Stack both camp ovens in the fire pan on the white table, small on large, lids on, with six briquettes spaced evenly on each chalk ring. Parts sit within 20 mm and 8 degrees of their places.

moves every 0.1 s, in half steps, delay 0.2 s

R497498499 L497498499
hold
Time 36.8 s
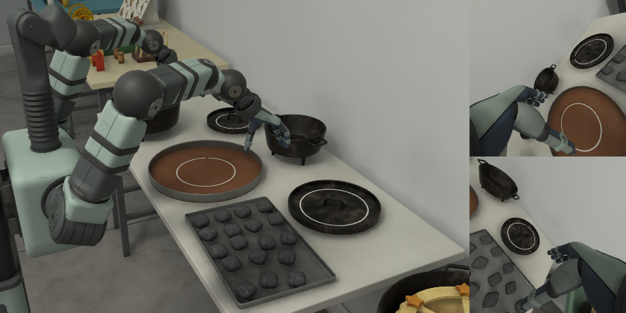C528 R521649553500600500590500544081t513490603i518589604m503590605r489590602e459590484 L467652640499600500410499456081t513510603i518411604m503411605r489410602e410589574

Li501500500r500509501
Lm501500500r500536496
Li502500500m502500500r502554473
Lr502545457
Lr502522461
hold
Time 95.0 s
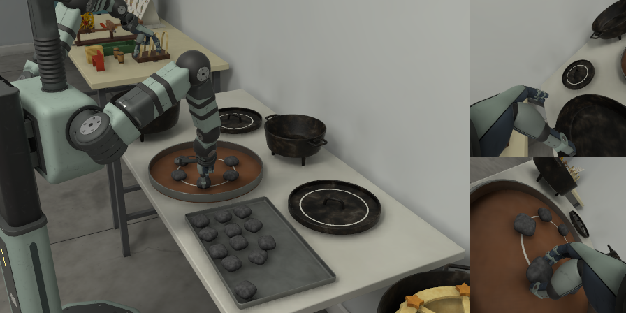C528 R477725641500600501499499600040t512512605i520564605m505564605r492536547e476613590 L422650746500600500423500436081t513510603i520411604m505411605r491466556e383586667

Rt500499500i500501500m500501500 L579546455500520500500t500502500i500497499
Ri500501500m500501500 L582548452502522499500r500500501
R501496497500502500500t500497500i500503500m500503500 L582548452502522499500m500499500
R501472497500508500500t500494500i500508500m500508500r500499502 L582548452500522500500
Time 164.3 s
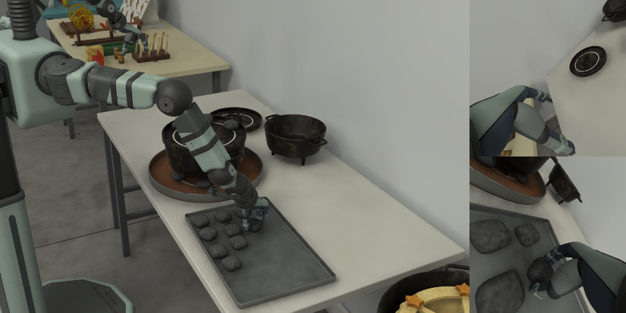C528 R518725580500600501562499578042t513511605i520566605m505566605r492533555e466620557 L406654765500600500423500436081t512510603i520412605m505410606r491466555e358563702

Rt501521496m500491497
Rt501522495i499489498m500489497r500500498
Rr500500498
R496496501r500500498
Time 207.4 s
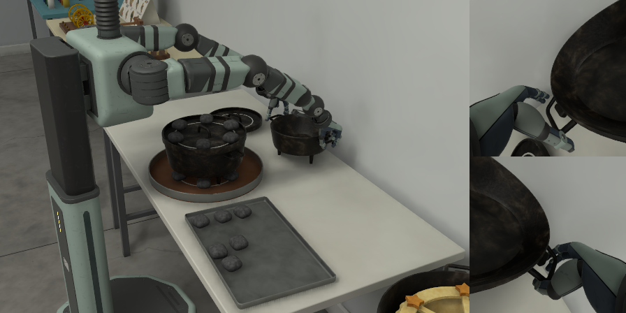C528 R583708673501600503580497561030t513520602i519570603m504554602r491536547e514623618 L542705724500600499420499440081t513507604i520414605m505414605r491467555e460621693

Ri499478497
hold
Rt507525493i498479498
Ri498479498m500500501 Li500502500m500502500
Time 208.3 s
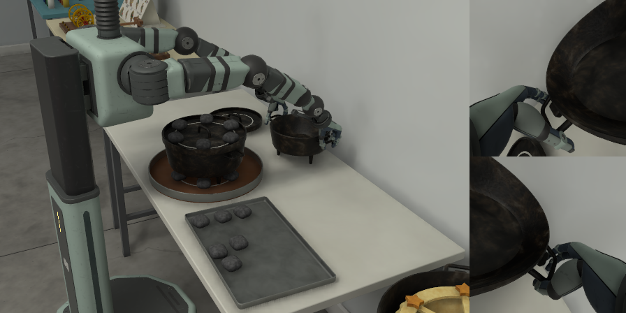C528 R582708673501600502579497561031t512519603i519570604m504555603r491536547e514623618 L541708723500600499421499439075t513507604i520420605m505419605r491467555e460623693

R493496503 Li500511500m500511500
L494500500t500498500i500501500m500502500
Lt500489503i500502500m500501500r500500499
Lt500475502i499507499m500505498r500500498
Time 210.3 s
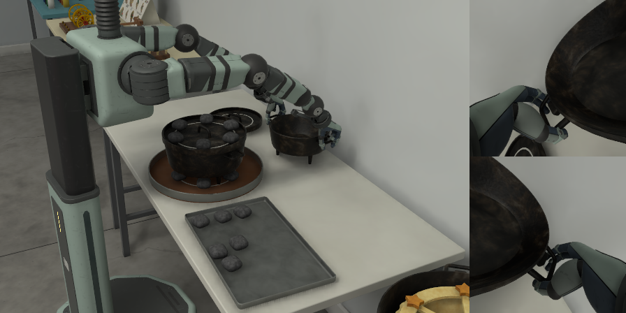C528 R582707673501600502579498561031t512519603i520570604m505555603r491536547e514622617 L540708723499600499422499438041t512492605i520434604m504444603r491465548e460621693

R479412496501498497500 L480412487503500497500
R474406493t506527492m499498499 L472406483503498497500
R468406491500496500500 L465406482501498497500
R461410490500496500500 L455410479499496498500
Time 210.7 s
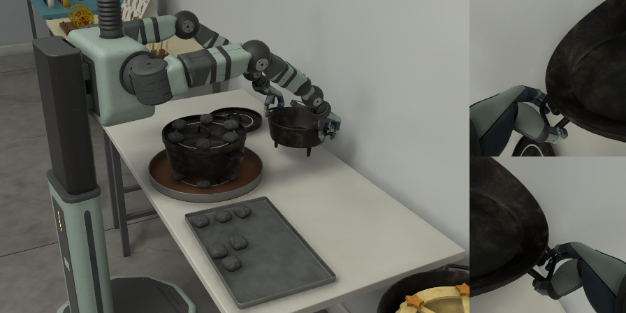C528 R580698673500600502579499562031t512519603i519570604m505555603r491536547e514610616 L538699722499600499422498437041t512492605i520433604m504443603r491465547e459608693

R457408489500496500500 L450410477501496497500
R454408488500496500500 L445410475501496497500
R454408486500494500500e480434471 L444410473501494497500
R451410485501494497500 L444410473501494497500
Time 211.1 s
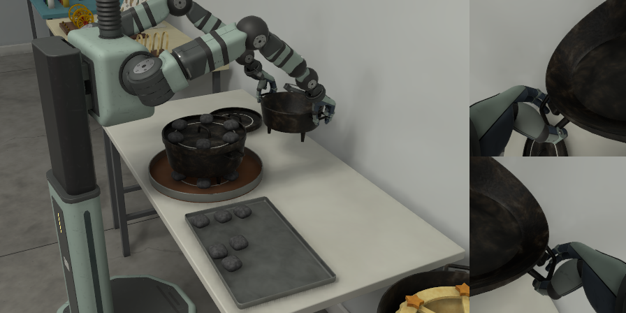C528 R573682670500600501577499564030t512519603i519570604m504554602r491536547e512593611 L529683719499600499424498435041t512491605i520433604m504443603r491465547e454589691

R451414485501496497500 L441414472502496499500
R447420485500494500500 L437420471502494499500
R442426484500494500500 L431430467501494497500
R439440481500494500500 L426444465501494497500t501472495r500499499
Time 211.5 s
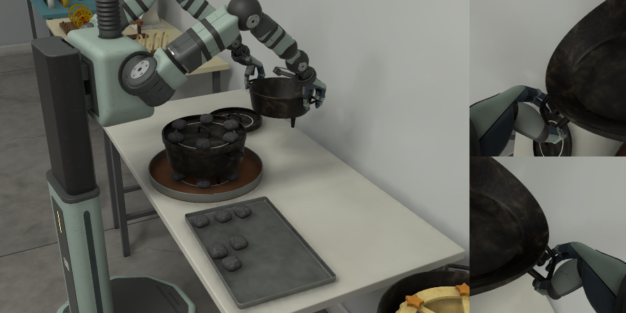C528 R564667667501600502574498567030t512519603i519570604m504554602r491536547e506578604 L518668714499600499427499432041t513491605i520433604m504443603r491465547e444572687

R437452482500494500500 L426454465501492497500
R441464483500494500500 L431468467502492499500
R451472485500494500500 L439478473502494499500
R461482490500496500500 L452486478
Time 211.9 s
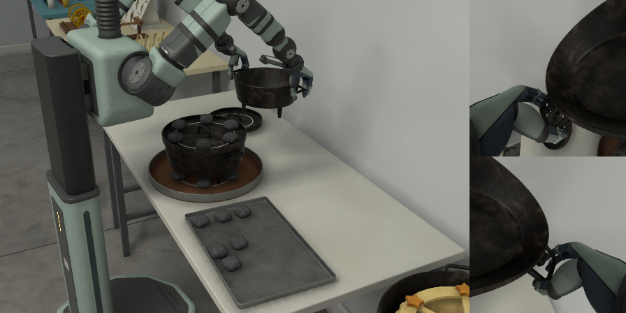C528 R552657663501600501570499571030t512519603i519570604m504554602r491536547e500568597 L503658707499600500431499427041t513491605i520433604m504443603r491464547e433561682

R469486493500498500500 L464488484499498498500
R481486497 L479490491
L490490496
L495490498502500499500
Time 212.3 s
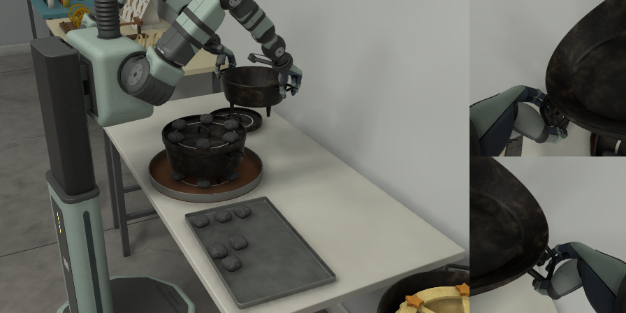C528 R544655660501600501567499574030t513519603i519570604m504554602r491536547e496564593 L494656703499600500434499425041t513491605i520433604m504443603r491464546e427556679

hold
hold
hold
hold
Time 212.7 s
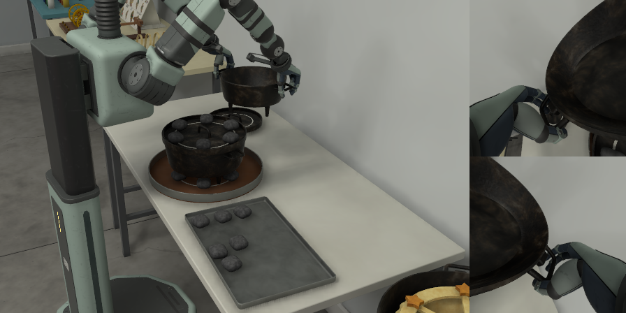C528 R544655660501600501567499574030t513519603i519570604m504554602r491536547e496563593 L493656703499600500435499424041t513491605i520433604m504443603r491464546e427556679

B497502499
B488507495
R493490499 B476514490
B463521485
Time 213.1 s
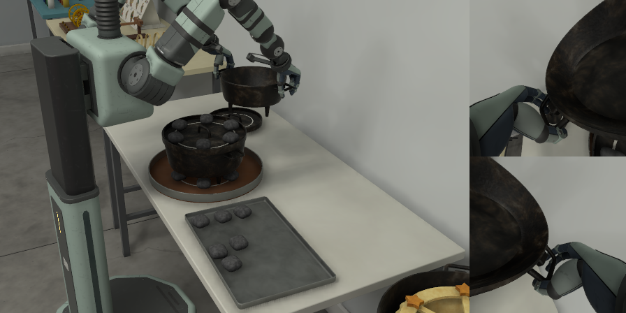C528 R544655660500600501567499574030t513519603i519570604m504554602r491536547e495563593 L492656702499600500435499424041t513491605i520433604m504443603r491464546e426556679

Rt505527492m501500500 B454526481
B448529478
B446531478
B448530479
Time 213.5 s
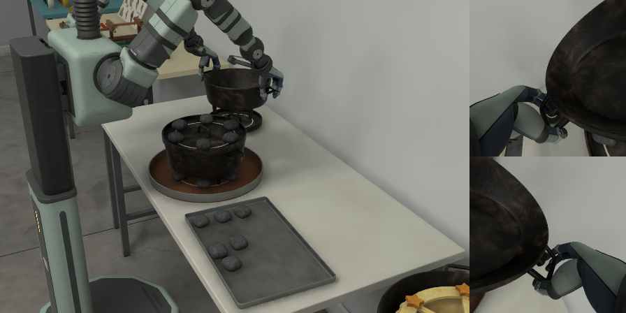C528 R526655652501600502570498571030t512519603i519570604m505554602r491536547e478563588 L477656697499600500431499428041t513491605i520433604m504443603r491464546e412555677

B454527481
B463522484
B473515488
B486508494
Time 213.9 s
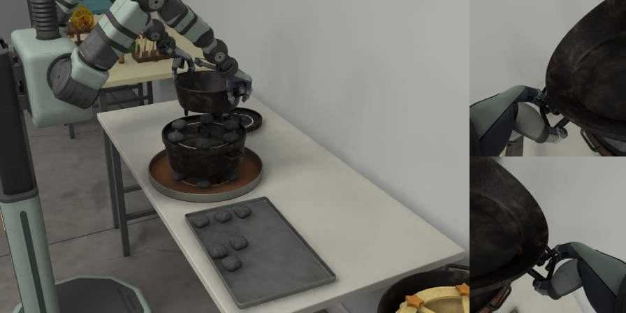C528 R503655643501600501575498567030t512519603i519570604m505555602r491536547e452563582 L457656691499600500427499432041t513491605i520433604m504443603r491464546e392556675

hold
L505492496502502499500
hold
hold
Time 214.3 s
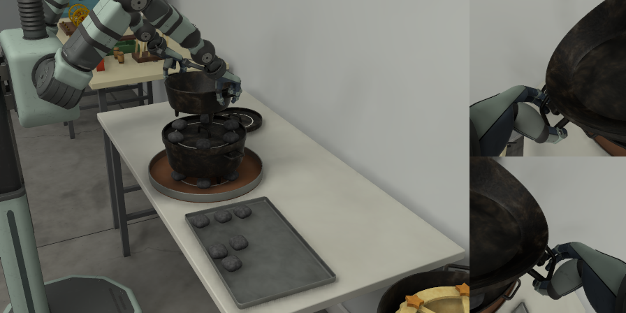C528 R498655642501600501576498565031t512519603i519570604m505555602r491536547e443564581 L453656690499600500426499433041t513491605i520433604m504443603r491464546e385556675

hold
hold
hold
hold
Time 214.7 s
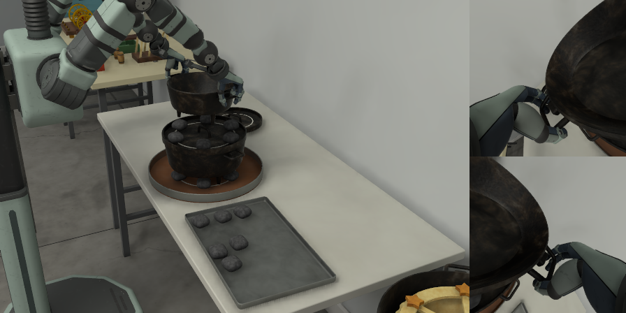C528 R499655641501600501576498565031t512519603i519570604m505555602r491536547e443563581 L453656690499600500426499433041t513491605i520433604m504443603r491464546e385556674

hold
hold
R497500497 L497500497t500472496m501506499
R498510494 L499512496
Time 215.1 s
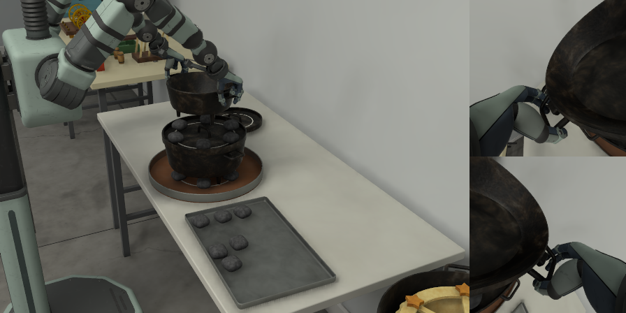C528 R499655641501600501576499565031t512519603i519570604m505555602r491536547e443563581 L454656690499600500426499433041t513491605i520433604m504443603r491464546e385556675

R501526493 L502526495
R504534494500502500500 L507534495
R505536496 L506536498500502500500e539530517
R501532497 L502532499e535530529
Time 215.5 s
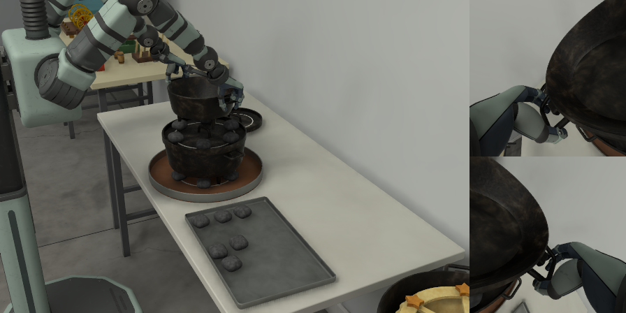C528 R500660640501600501576498565031t512519603i519570604m505555602r491536547e445565581 L454661689499600500426499433041t512491605i520433604m505443604r491464546e388558674

R496524500 L497522499e527526524
R493514499 L493514499e519520510
R493500499 L493502499e510512504
R493494499 Le505506502
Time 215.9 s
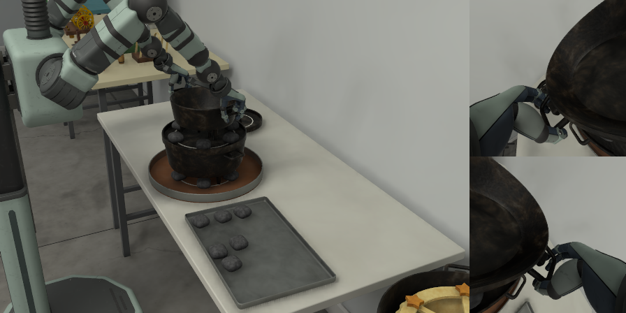C528 R501669640501600502576498565031t512519603i519570604m505555602r491536547e449570583 L456669689498600500425499433041t512492605i520434605m505443604r491464546e395563678

hold
hold
hold
hold
R494488500 L495490498
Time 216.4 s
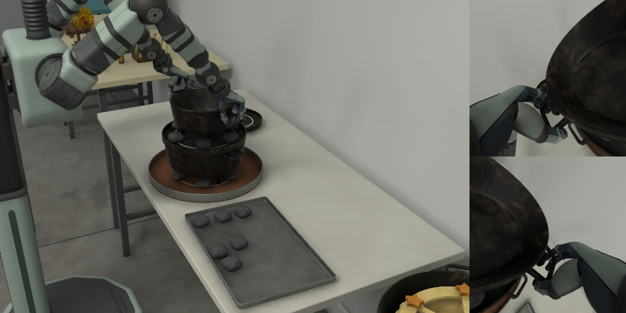C528 R501670640501600502576498565031t512519603i519570604m505555602r491536547e450571583 L456670689499600500425499433041t512492605i520434605m505443604r491464546e396564678

L494490496
hold
hold
hold
R494504502t504520495i499482498m500499500 L496504500t501479498i498517498m500506498
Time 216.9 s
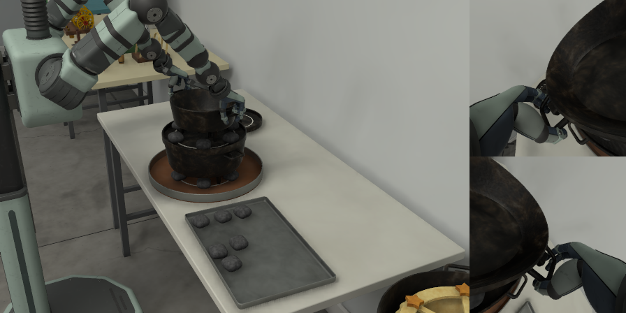C528 R500669640501600502576498565031t512519603i519570604m505555602r491536547e450571583 L456670689499600500425499433041t512492605i520434605m505443604r491464546e396564678

R494510502t502507499i500494500 L495510498t500493500i499506500m500502499
R494508500t500499500i500500501m500501500 L495510498t500501500i500501500m500499500
R496504500i499500500 L496506500i501500500
R494506500t501501500i499500500m500502500 L496508500t500499500i501500500m500499500
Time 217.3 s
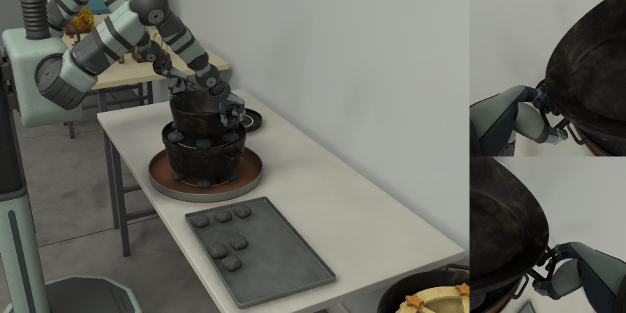C528 R501671640501600502576498565033t512517603i520571604m505555602r491536547e451572584 L456672689499600500425500433044t512494605i519433605m505443604r491464546e397565678

Rt501501500 Lt500499500i500499500m500499500
Rt501499500i500502500m500503500 Lt500501500i499498500m500497500
Rt502493501i500505501m500510502r500499502 Lt500506500i499493500m500491501r500501502
Rt503488501i501510501m500517502r500498505 Lt500511499i499488500m500484501r500502505
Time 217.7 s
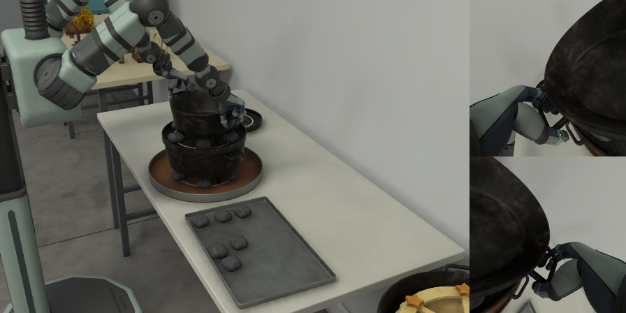C528 R501672640501600502576498564037t511515603i519573604m505557602r491536547e451572584 L456673688499600500425500434047t512495605i520430605m505441604r491464546e398566678

Rt503483501i501511501m500518502r500498506 Lt500515498i500488500m500479501r500502506
Rt501485500i501510500m500516501r500499505 Li500490500m500481500r500502506
Rt500488500i500507499m500514501r500500503 Lt501505499i501492499m500484500r500501504
Rt499491499m500513500r500500502 Li500494499r500500503
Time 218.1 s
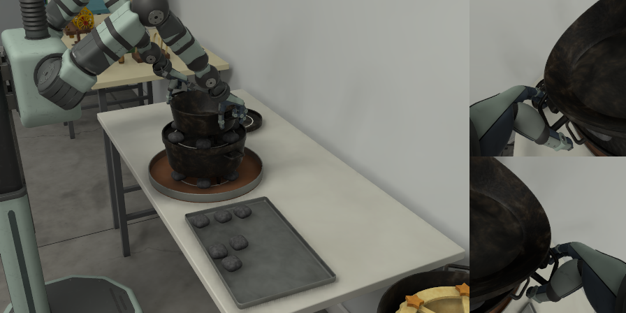C528 R500672641501600502576498565066t513501605i520584605m505574605r491534552e451572585 L455673689499600500425499434075t512508604i519418605m505423605r491466552e398567678

hold
hold
Rr500500501
hold
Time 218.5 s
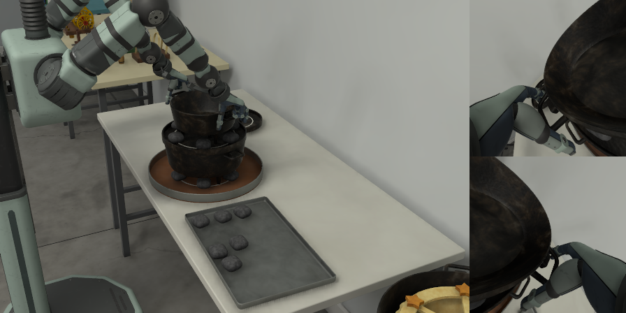C528 R500672640501600502576498565081t513490604i520589604m505589605r491534555e451573585 L455673689499600500425499434081t513510603i520410604m505410605r491466555e398566678

hold
R499500498
L500498500
R499500498
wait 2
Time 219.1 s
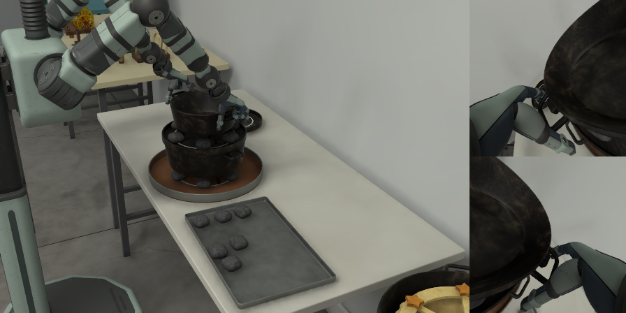C528 R500673640501600502576499565081t513490603i520589604m505589605r491534556e451573585 L456673689499600500425499434081t513510603i520410604m505410605r491466555e398567678

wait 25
R500466494500502500500 L495468504t500493501i500506501m500503500
R507436484500504500500 L494438513500498500500t500489501i500510501m500506500
R522426459499510498500 L485426538500492500500t500487501i500512501m500509500
R535440432500518500500 L479438567500486500500t499488500i500511500m500511500
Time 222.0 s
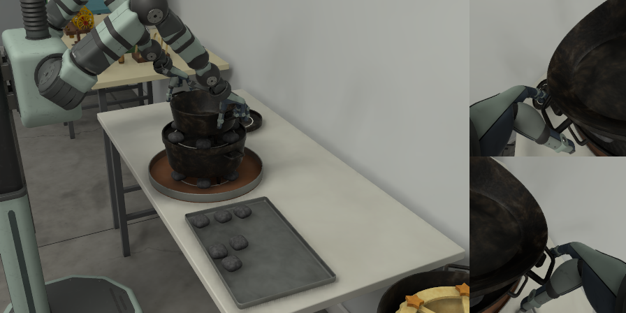C528 R501669639500600501577499564081t513490603i520589604m505589605r491534556e450571584 L456669689499600500425499434081t513507604i520414605m505412605r491466555e397565678

R551468417500522500500 L476470591500484500500t499489500i500511500m500511500
R556494415498522501500 L476502602500482500500i500511500m500511500
R549506424498520501500 L477532604500480500500t500492500i500506500m500511500
R536506440498516501500 L477546600500480500500t500494500i500505500m500510500
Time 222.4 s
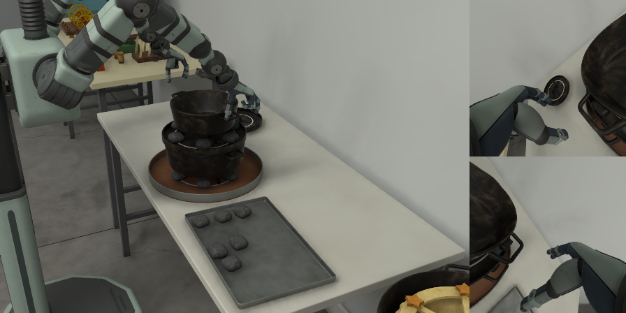C528 R509659625501600501584498554081t512490603i520589605m505589605r491534556e446566575 L452659704499600500432500427054t512492604i519428605m505425605r491466555e388559684

R516502465 L475556594500482500500i500504500m500505500
R502498488 L474560590499484498500t501500500i500501500m501500500
L475564588499484498500t501491499i500505500m500504499r500500499
L477566587502484499500t501500500i500501500m500501500r501500500
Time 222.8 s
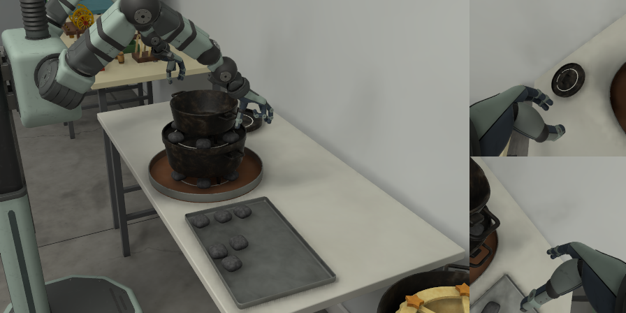C528 R516660614500600500589500546081t512490603i520589605m505589605r491534556e448568570 L448670725499600500443499418039t512486604i519435605m505435605r491466555e390564696

L479568586502484499500t500495500i500503500m500503500
L479568586500484500500t499503500i500499500m500500501r500500501
L479566586500484500500
L477566587500484500500
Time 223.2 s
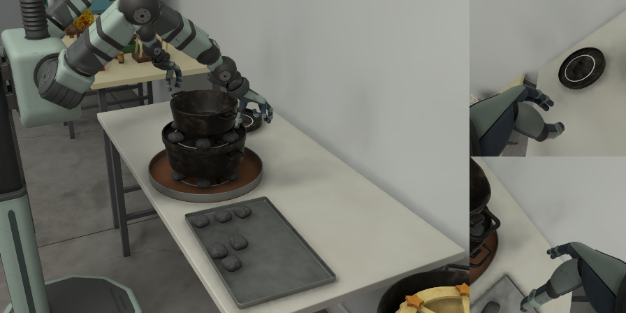C528 R516660614500600500589500546081t512490603i520589605m505589605r491534556e448568570 L444684743499600500452499412033t513482604i519438605m505436605r492466555e394575708

L477566587501484497500
L478566584501484497500
L480564584500484500500
L480560579500484500500
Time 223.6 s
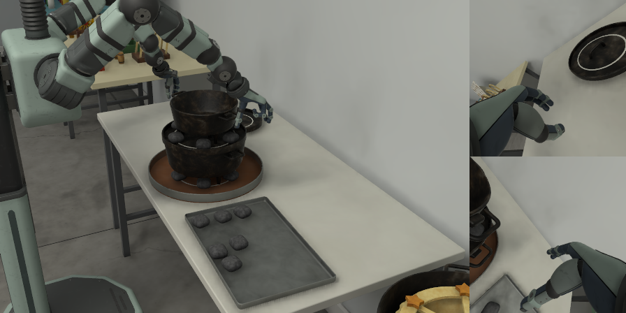C528 R516660614501600500589499546081t512490603i520589605m505589605r491534556e447568570 L440698762500600500463500407036t512485604i520436605m505436606r492466556e396589718

L480550568502488499500
L484538552502490499500
L492520529
L497506508
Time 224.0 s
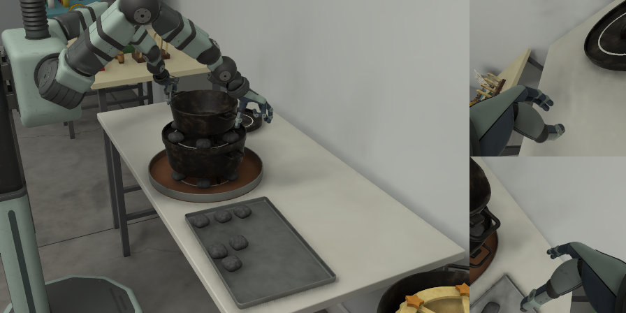C528 R516660614500600500589500546081t512490603i520589605m505589605r491534556e447568570 L436711778499600500472500404036t512485604i520436605m505436606r492466556e397604724

hold
hold
hold
hold
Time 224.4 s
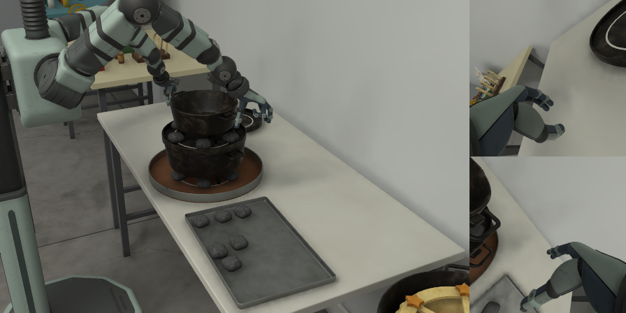C528 R516660614501600500589499546081t512490603i520589605m505589605r491534556e447568570 L436712780500600500474500403036t512485604i520436605m505436606r492466556e397608726

L501498497
hold
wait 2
B503500497
B511501487
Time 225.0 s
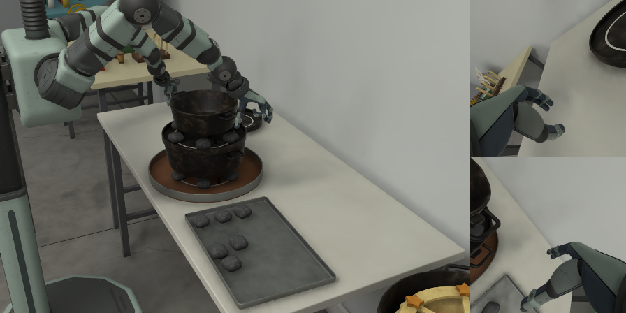C528 R516660614500600500589500546081t512490603i520589605m505589605r491534556e447568570 L436712780500600500474500403036t512485604i520436605m505436606r492466556e397608725

B523502473
R504504500500502500500 B534502460
B541502452
B545502448
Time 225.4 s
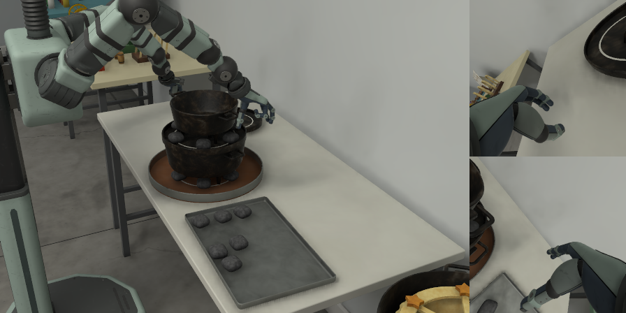C528 R518659610501600500590499543081t512490603i520589605m505589605r491534556e450568569 L445712779500600500470500404036t512485604i520436605m505436606r492466556e405609726

B543502450
B538501456
B529501466
B517501479
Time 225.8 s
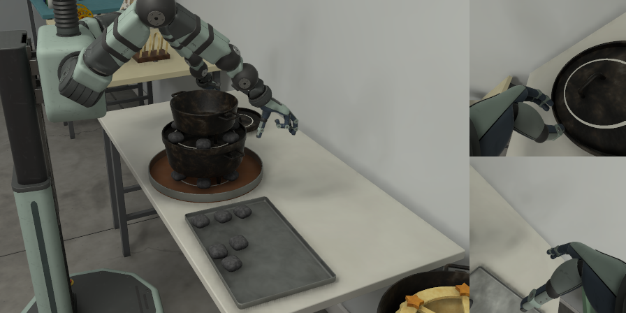C528 R534660596500600500596500528081t512490603i520589605m505589605r491534556e458568564 L485713773499600500457500410036t512485604i520436605m505436606r492466556e436609726

hold
hold
hold
hold
